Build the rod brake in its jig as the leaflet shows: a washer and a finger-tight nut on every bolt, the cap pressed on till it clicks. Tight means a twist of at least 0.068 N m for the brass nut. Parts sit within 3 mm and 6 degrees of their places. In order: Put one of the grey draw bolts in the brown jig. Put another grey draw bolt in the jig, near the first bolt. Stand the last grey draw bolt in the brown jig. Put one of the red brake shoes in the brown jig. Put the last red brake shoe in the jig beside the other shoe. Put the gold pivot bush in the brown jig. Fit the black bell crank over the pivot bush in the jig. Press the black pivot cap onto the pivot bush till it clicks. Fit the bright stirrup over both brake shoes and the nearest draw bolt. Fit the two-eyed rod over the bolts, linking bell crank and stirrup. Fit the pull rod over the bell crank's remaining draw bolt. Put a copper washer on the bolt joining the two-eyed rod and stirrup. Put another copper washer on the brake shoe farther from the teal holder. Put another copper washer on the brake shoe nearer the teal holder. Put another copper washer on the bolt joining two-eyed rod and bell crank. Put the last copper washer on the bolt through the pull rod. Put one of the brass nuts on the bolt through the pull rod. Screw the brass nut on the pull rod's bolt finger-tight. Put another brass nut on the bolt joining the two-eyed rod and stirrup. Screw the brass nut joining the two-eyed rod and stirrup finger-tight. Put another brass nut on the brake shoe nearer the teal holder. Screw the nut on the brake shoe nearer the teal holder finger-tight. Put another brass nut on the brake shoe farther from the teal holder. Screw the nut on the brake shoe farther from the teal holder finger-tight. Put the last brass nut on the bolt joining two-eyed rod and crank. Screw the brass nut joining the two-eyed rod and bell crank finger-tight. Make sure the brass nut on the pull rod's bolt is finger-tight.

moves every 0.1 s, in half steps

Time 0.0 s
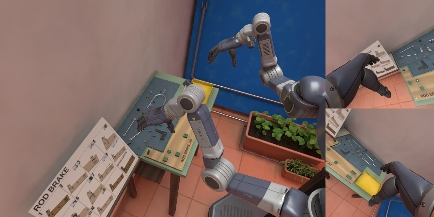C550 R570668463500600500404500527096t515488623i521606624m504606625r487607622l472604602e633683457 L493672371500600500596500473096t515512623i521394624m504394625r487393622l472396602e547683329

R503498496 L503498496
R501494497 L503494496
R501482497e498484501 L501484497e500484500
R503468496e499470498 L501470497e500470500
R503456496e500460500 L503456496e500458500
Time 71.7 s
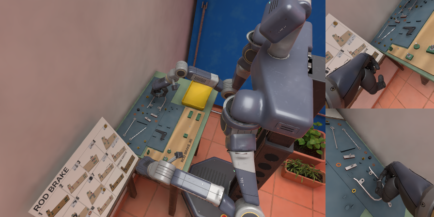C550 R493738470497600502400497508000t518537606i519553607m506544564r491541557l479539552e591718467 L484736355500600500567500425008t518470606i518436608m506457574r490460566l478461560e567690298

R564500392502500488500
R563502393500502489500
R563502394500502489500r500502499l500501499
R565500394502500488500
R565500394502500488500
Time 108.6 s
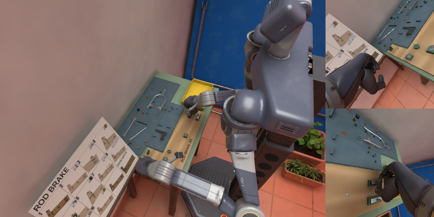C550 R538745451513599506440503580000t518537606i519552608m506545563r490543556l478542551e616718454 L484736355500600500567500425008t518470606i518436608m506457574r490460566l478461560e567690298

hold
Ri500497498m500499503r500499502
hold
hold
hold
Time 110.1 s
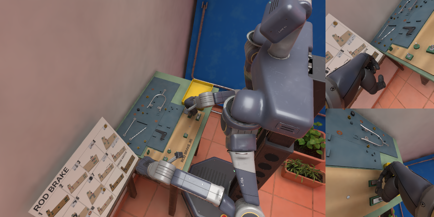C550 R538747450511599504447503585000t518537607i519552608m506544566r490542559l479541553e616718454 L484736355500600500567500425008t518470606i518436608m506457574r490460566l478461560e567690298

R504504500501500517500
R507504501501500522500l500500501
R510504502501500523500
Rt501504498i501496498m500501499r500501499l500500499
R503504503500500504500t501505498m500501498r500501498
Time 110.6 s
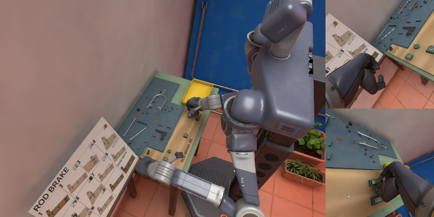C550 R539747450496600504447494584000t518537606i519552608m506544566r490542559l478541553e627716453 L484736355500600500567500425008t518470606i518436608m506457574r490460566l478461560e567690298

Rt501506497i501495497l500501498
R503502501m500500498r500501498
R501500502i501494497
Rt501507497
Rm500501499l500500499
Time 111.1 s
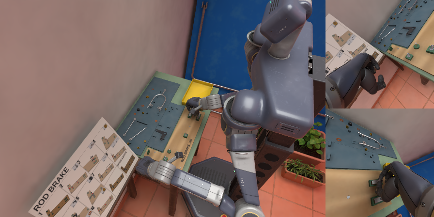C550 R539747450495600504447494584000t518537606i520552608m506544563r490543556l478542551e627716453 L484736355500600500567500425008t518470606i518436608m506457574r490460566l478461560e567690298

hold
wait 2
R503500501
hold
Rt501506497
Rt500503499i500497499
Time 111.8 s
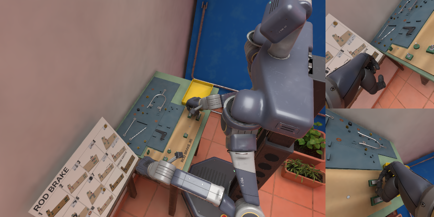C550 R539747450495600504447494584000t518537606i520552608m506545563r490543556l478542551e627716453 L484736355500600500567500425008t518470606i518436608m506457574r490460566l478461560e567690298

Rt500499500i500501500
Rt500498500i500502500
Rt500497500i500503500
R501500502t501496501i500504500
Rt500492501i499511500m500499503r500499502l501499502
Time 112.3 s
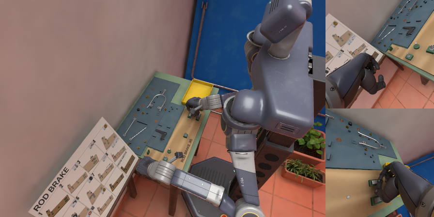C550 R539747450496600504447494584001t518534607i520555608m506545563r490543556l478542551e627716453 L484736355500600500567500425008t518470606i518436608m506457574r490460566l478461560e567690298

Rt500495501i498511500m500498507r500498504l500499503
Rt499499499i498507500m500498507r500498507l501498506
Ri499501500m500499507l500500504
Rm500500505l500500502
R503500501r500500502l500500502
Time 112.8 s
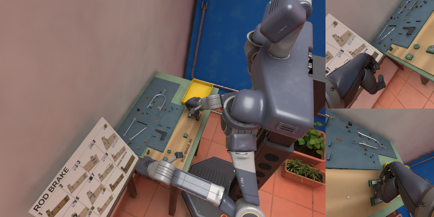C550 R539747450496600504447494584008t518530606i518564608m506543571r490541563l478540556e627716453 L484736355500600500567500425008t518470606i518436608m506457574r490460566l478461560e567690298

R503502501r500500502
Rm500500501
R505500502r500500502l500500502
R506492504r500499501
R505478502l501500501
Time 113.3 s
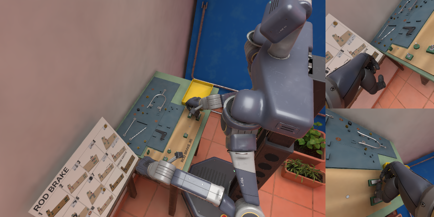C550 R539747451496600504447494584008t517531606i518564608m506543574r490541566l478540559e628715453 L484736355500600500567500425008t518470606i518436608m506457574r490460566l478461560e567690298

R505470502l501499501
R505466502
R503474503
hold
R503498501
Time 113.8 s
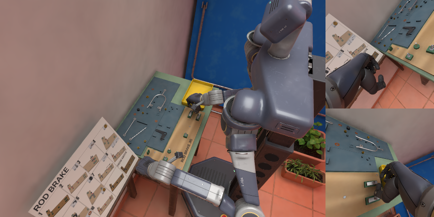C550 R540740451495600504447494584008t517531606i518564608m506543574r490540566l479539560e626716454 L484736355500600500567500425008t518470606i518436608m506457574r490460566l478461560e567690298

hold
hold
R497510499
R491526495
R492532497
R497528499
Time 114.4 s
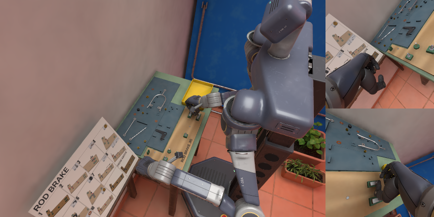C550 R538745450496600504447494584008t517531606i518564608m506543574r490540566l479539560e626716454 L484736355500600500567500425008t518470606i518436608m506457574r490460566l478461560e567690298

R502518499
R503508501
hold
Ri500499500
Rt500505500i500495500
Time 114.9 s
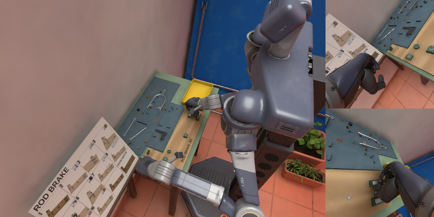C550 R538747450496600504447494584007t517531606i518563608m506543574r490540566l479539560e627716453 L484736355500600500567500425008t518470606i518436608m506457574r490460566l478461560e567690298

hold
Ri501495500
Ri501495500
Rt500498500i500498499
Rt501500498i501497497m500500499r500501498l500500498
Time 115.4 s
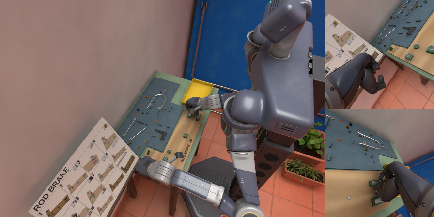C550 R538747450495600504447494584002t517534606i518558608m506543574r490540566l479539560e627716453 L484736355500600500567500425008t518470606i518436608m506457574r490460566l478461560e567690298

Rt501503497i501495496m500500497r500500497
Rl501500497
Rt500505499i500496499m500500497r500500497l501501497
Rt500503500m500500497r500500497
Rt500501501i500499501m500500497r500500497l500500498
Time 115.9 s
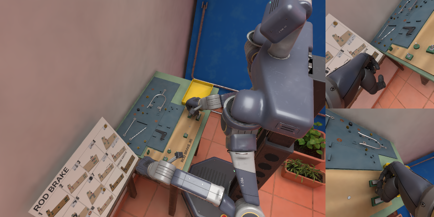C550 R538747450495600504447494584000t518537605i519554606m507543569r490540561l479540556e627716453 L484736355500600500567500425008t518470606i518436608m506457574r490460566l478461560e567690298

Rm500500497r500500497l500500498
Rr500501498
Rt500501500i500498500m500501498l500501499
Rm500501499r499502500
Rt500502500r499501500
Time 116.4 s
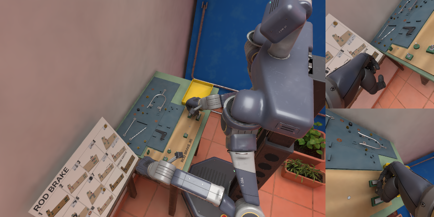C550 R538747450495600504447494584000t518537605i519553607m507544566r490541559l479540554e627716453 L484736355500600500567500425008t518470606i518436608m506457574r490460566l478461560e567690298

R500502500
Rm500500501
Rt500503499i500498499
Ri501497499m500500499
R503502501502500504500t501504498i501496498r500501498l500501499
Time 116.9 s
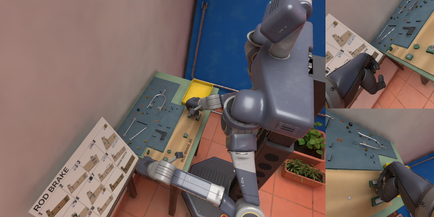C550 R538747450495600504447494584000t517537605i519553607m507544567r490542559l479540554e626716453 L484736355500600500567500425008t518470606i518436608m506457574r490460566l478461560e567690298

R504500500506500513500t501505498m500500497l500501498
R506500498506500519500i500496498m500501498r500501498
R504500498502500514500t501506497m500501498r500501498
R502500499t501504498i501497498l500500499
R500500500498500501500t500502499i500498499m500500501r499500500
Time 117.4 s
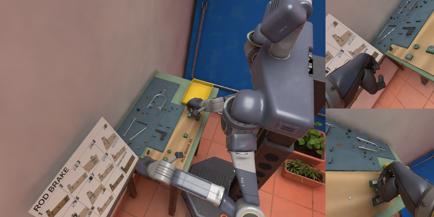C550 R538747450485599507448486584000t518537606i519553607m507545563r490543556l478541551e632714454 L484736355500600500567500425008t518470606i518436608m506457574r490460566l478461560e567690298

R500502500496500502500r500499501l501500501
R501502502493500503500m500499502r500499502l501499502
R503502503489500505500t501502499m500499502
R503502503489500505500
R503504503491500504500r500500501
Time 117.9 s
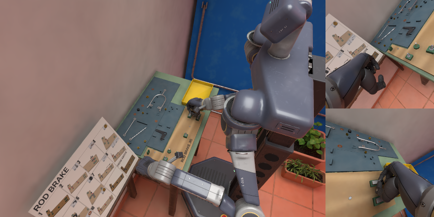C550 R538748450482598499448491585000t518537606i519553607m507544566r490542558l479540553e635712453 L484736355500600500567500425008t518470606i518436608m506457574r490460566l478461560e567690298

hold
Rm500500501
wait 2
Rt500501500i500499500
hold
Rt500499500i500501500
Rt500497500i500502500
Rt500496500i500504500
Rt500495500i499506500
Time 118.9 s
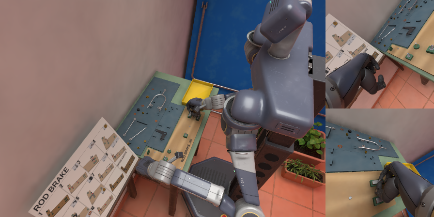C550 R538748450481598498448492585001t518534606i519556607m507544567r490542559l479540553e636712453 L484736355500600500567500425008t518470606i518436608m506457574r490460566l478461560e567690298

Ri499508500m500500503r500500502l500499502
Rm500500505l500499504
Rt500498501m500500506
Rt500499501r500500502l501500504
Rr500500502l501500502
Rm499500501l500500502
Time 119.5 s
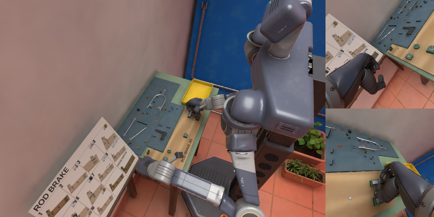C550 R538748450481598498448492585008t517531606i518564607m507544573r490542563l479539559e636712453 L484736355500600500567500425008t518470606i518436608m506457574r490460566l478461560e567690298

Rr500500502l500500501
R503500503
R503496503m500500501
R505484502r500499501
R505472502
R505468502r500499501
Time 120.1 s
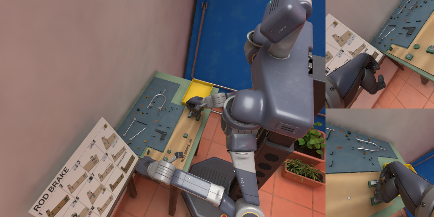C550 R539745450481598498448492585008t517531607i518564607m506543574r490541565l478539559e636712453 L484736355500600500567500425008t518470606i518436608m506457574r490460566l478461560e567690298

R503468503r500499501
R503480503
hold
hold
R499500503t500499500i500501501 L502498499
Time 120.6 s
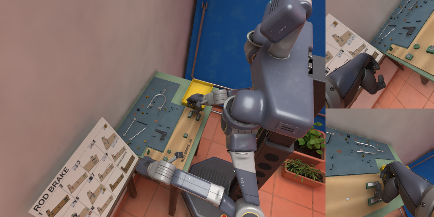C550 R539741451481598498448492585008t517530607i518564607m506543574r490540566l479539559e636712453 L484736355500600500567500425008t518470606i518436608m506457574r490460566l478461560e567690298

R481500511t500495500i499504500 L494498485
R458500524499502498500i499504500 L487500469
R428500540499504494500 L480500454e501510508
R404498554501504491500 L477500447e500514511
R390498563501504491500 L481500456e494504502
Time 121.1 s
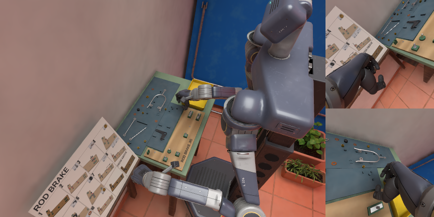C550 R521741460486599499450494586015t518526607i517568608m506543574r490540566l479539559e618718453 L479736344500600500567500425008t518470606i518436608m506457574r490460566l478461560e567691299

R386498564501504491500 L488498472
R386496564501504491500 L496498486
R387496566501506491500
R387498566501506491500
R390498563501504491500 L503498501
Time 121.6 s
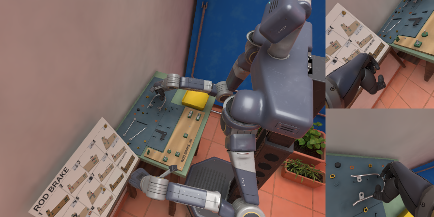C550 R489741478496600499454499589015t518526607i517568608m506543574r490540566l479539559e581716461 L478736342500600500567500425008t518470606i518436608m506457574r490460566l478461560e566691298

R406500554501504493500
R426506541
R455516526500502500500
R478520514
R493514505
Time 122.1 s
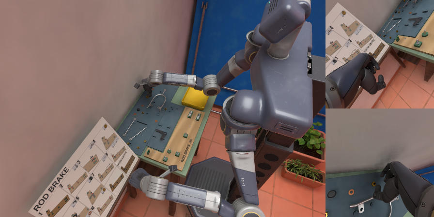C550 R474744487500600499456501590015t518526607i517568608m506543574r490540566l479539559e564708466 L478736342500600500567500425008t518470606i518436608m506457574r490460566l478461560e566691298

hold
hold
hold
hold
hold
R503498501
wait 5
R506512499
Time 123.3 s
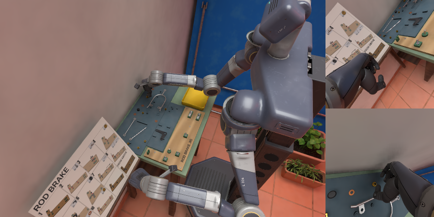C550 R474744486499600499456500590015t518526607i517568608m506543574r490540566l479539559e564708465 L477736342500600500567500425008t518470606i518436608m506457574r490460566l478461560e566691298

R506526499502500499500
R506532499
R504530500
R504524500
R504516500
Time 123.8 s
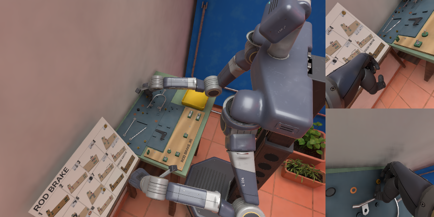C550 R475752486500600500456500590015t518526607i517568608m506543574r490540566l479539559e566709465 L477736342500600500567500425008t518470606i518436608m506457574r490460566l478461560e566691298

R503508501
hold
hold
Rt500504500i501496500
Rt500505500i501495500
hold
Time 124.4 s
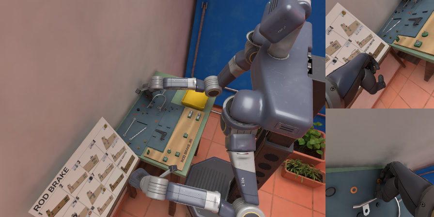C550 R475753486500600500456500590010t518529607i518564608m506543574r490540566l479539559e566709465 L477736342500600500567500425008t518470606i518436608m506457574r490460566l478461560e566691298

R503500501500498500500t500503500i500495500
Ri500495500
R503498501500500500500t500502500i500495500
Rt500502500i501495500
Rt500499499i500499499
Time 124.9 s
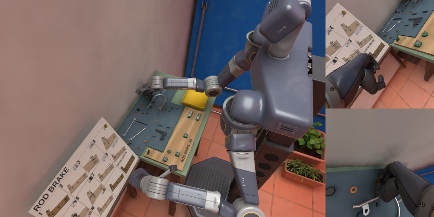C550 R475753486500600500455500589004t517532607i518559608m506543574r490540566l479539559e566709465 L478736342500600500567500425008t518470606i518436608m506457574r490460566l478461560e566691298

Rt500501498i500498498m500500498r500500499l500500499
Rt500502498i500498498m500500497r500500497l501500497
Rt500504499i500497499m500500497
Rt500502500i500498500m500500497r500500497
Rm500500497r500500497l500500498
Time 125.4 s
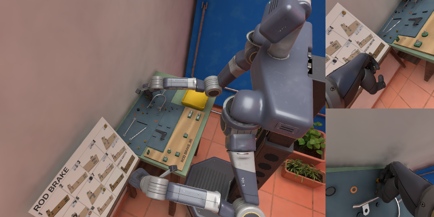C550 R475753486500600500455500589003t517533606i518558607m506544570r490540562l479539557e566709465 L478736342500600500567500425008t518470606i518436608m506457574r490460566l478461560e566691298

Rm500500497l500500498
Rm500500497r500501498l500501498
R503498501t501502499i501497499r500501498
R503478497m500501498l500501498
R505454491t501503499i501495498m500501498r500501498
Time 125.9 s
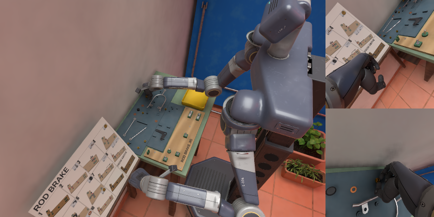C550 R475750486500600500455500589003t518533606i519558608m506544567r490541559l479540554e566709465 L477736342500600500567500425008t518470606i518436608m506457574r490460566l478461560e566691298

R510436474500494500500t500503499m500501498
R517434453500488500500l500501499
R528458423500476500500r499501499
R536486395499466498500t500504498 L503498501
R542498384499460498500
